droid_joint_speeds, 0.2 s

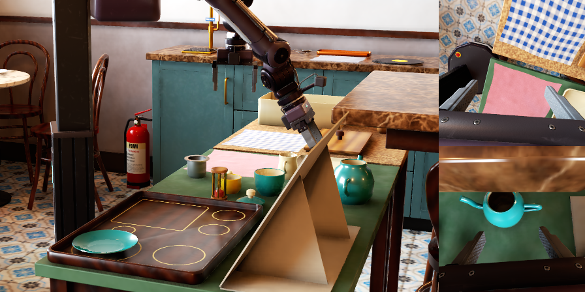R joints 53 79 -93 102 -25 -35 124, 467 -448 136, 47 -25 -85, -46 -89 0, 88. L joints 92 30 -115 109 -66 -6 55, 401 105 203, 0 0 -100, 93 -37 0, 110. Torso joints 903. Base. Camera -216 -2091 557, 24 94 -23, 97 -25 1

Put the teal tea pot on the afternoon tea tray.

[-0.17, -0.54, -0.05, -0.35, 0.78, -0.92, 0.05, 0.20, 0.00, 0.00, 0.00, 0.01, 0.00, -0.01, 0.01, 0.00, 0.000, 0.000, 0.000, 0.00]
